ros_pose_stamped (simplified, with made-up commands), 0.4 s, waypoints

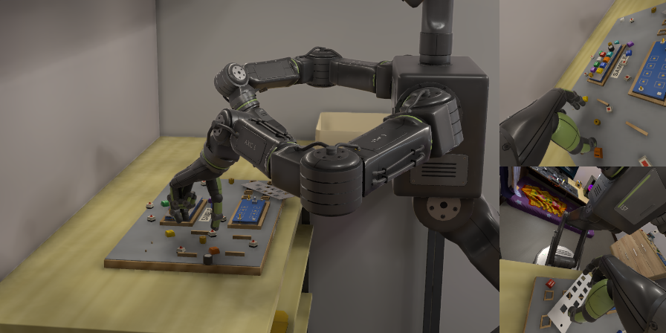R 370 -200 81, 0 0 -100, -89 47 0, 47, tips 15 3 123, 15 87 123, 6 43 75, -10 40 66, -22 39 59. L 470 190 71, 0 0 -100, -86 51 0, 67, tips 15 -8 124, 24 -90 125, 6 -90 125, -10 -40 66, -21 -39 59. Base. Camera 174 1693 581, 13 -96 -26, -99 -13 0
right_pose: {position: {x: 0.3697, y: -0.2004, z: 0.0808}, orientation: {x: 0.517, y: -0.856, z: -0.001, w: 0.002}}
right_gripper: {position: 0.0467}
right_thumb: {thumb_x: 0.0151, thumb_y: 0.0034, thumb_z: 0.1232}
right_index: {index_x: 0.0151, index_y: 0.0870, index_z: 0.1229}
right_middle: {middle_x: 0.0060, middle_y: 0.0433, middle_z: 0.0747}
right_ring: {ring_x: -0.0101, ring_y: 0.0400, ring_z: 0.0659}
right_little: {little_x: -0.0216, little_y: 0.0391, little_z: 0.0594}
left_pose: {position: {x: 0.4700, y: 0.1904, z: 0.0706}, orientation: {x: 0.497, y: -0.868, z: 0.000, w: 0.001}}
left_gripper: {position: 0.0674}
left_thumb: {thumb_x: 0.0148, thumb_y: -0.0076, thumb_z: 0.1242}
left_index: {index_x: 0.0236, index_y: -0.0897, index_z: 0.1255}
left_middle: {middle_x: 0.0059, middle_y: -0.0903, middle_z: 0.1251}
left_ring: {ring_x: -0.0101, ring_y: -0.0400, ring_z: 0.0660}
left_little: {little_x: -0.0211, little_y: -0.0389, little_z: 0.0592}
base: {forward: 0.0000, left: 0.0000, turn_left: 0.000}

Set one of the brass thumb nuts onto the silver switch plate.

right_pose: {position: {x: 0.3720, y: -0.1940, z: 0.0728}, orientation: {x: 0.226, y: -0.974, z: 0.000, w: 0.003}}
right_gripper: {position: 0.0371}
right_thumb: {thumb_x: 0.0153, thumb_y: 0.0108, thumb_z: 0.1164}
right_index: {index_x: 0.0152, index_y: 0.0810, index_z: 0.1156}
right_middle: {middle_x: 0.0060, middle_y: 0.0433, middle_z: 0.0737}
right_little: {little_x: -0.0214, little_y: 0.0392, little_z: 0.0594}
left_pose: {position: {x: 0.4696, y: 0.1899, z: 0.0585}, orientation: {x: 0.497, y: -0.868, z: 0.000, w: 0.001}}
left_gripper: {position: 0.0315}
left_thumb: {thumb_x: 0.0150, thumb_y: -0.0255, thumb_z: 0.1241}
left_index: {index_x: 0.0236, index_y: -0.0684, index_z: 0.1254}
left_middle: {middle_x: 0.0059, middle_y: -0.0703, middle_z: 0.1251}
left_ring: {ring_x: -0.0102, ring_y: -0.0399, ring_z: 0.0656}
left_little: {little_x: -0.0207, little_y: -0.0389, little_z: 0.0592}
base: {forward: -0.0001, left: -0.0002, turn_left: 0.000}
